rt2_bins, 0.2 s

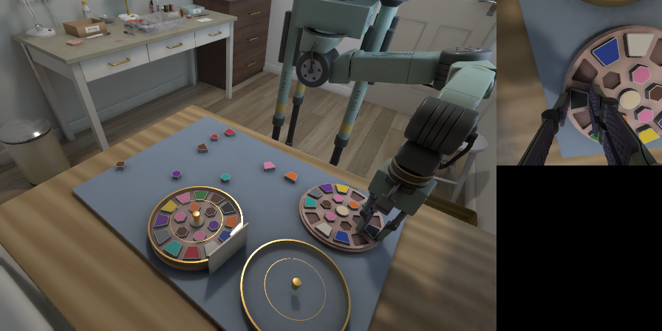R 650 281 827, 0 0 -100, -31 -95 0, 29. Base. Camera 1068 176 1257, -68 -32 -66, -47 88 7

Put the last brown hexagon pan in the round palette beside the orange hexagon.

0 128 127 138 128 128 128 194 128 128 128
